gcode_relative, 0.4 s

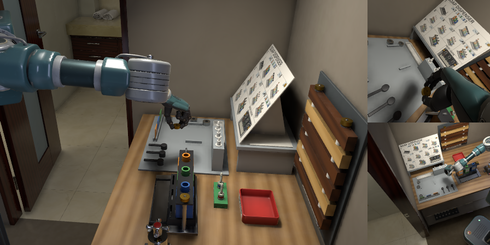R 578 -28 172, 1 0 -100, 100 -3 1, 19, tips 15 30 124, 24 65 125, 6 63 125, -10 43 56, -22 42 51. Base. Camera 125 -987 750, 40 79 -47, 90 -44 2

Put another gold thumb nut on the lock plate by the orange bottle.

G91 G1 X-12.8 Y-89.9 Z5.2 A0.1 B-0.2 C18.1 S3.8
M100 (thumb) 0.0 -2.0 1.0
M100 (middle) 0.3 1.6 0.2
